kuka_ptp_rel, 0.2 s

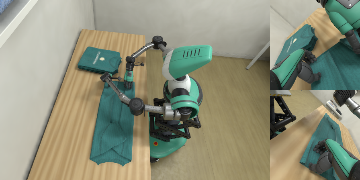R joints 88 74 -81 124 110 -60 -48, 401 -160 18, -1 0 -100, 1 100 0, 45, tips 15 16 124, 21 77 125, 4 76 125, -12 77 122, -28 79 109. L joints 95 -1 -83 51 105 -61 -45, 578 -160 18, 0 -1 -100, 0 100 -1, 44, tips 15 -18 124, 21 -77 125, 4 -77 125, -12 -77 122, -28 -79 109. Torso joints 154. Base. Camera 474 763 1134, -8 -61 -79, -99 -1 11

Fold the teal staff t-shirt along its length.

R: PTP_REL {A1 0.83, A2 -0.14, A3 -1.36, A4 -0.23, A5 0.07, A6 0.49, A7 -0.28}
R: GRIP(44.9)
L: PTP_REL {A1 -0.30, A2 -0.27, A3 -0.03, A4 -0.57, A5 0.02, A6 0.07, A7 -0.41}
L: GRIP(44.8)
L: SET_thumb({thumb_x -0.1, thumb_y 1.2, thumb_z -0.1})
